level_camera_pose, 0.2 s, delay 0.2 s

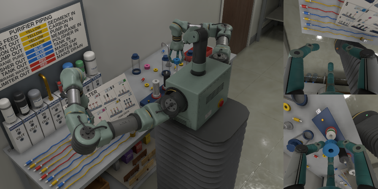R 168 1023 1700, 0 100 0, -25 0 -97, 38, tips 0 -26 146, 24 13 146, -23 13 146. L -323 895 1004, 0 100 1, 3 -1 100, 69, tips 0 43 147, 37 -21 147, -37 -21 147. Base. Camera 2017, -4 60 80, 100 6 0
R542756675500600500475500403038t500500500i500500500m500500500 L419724501500600501503499600069t500500500i500500500m500500500 B500500500

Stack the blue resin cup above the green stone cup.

R542758675500600500475500403023t500508497i491494497m510495496 L419724501500600501503499600070
